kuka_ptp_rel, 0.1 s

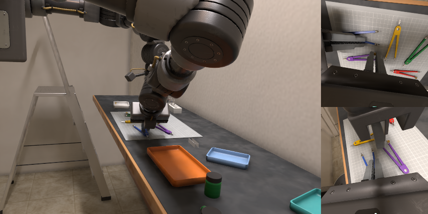R joints 73 42 -110 115 -15 -16 -109, 473 -79 18, 26 70 -67, 94 -34 0, 5. L joints 91 -9 -108 73 -73 6 154, 513 -41 43, 0 0 -100, 32 95 0, 7. Torso joints 736. Base. Camera 105 -786 257, 50 84 -21, 87 -50 6

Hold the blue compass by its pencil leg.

R: GRIP(0.5)
L: PTP_REL {A1 -0.26, A2 0.42, A3 0.19, A4 1.36, A5 -0.05, A6 -0.70, A7 0.87}
L: GRIP(0.0)
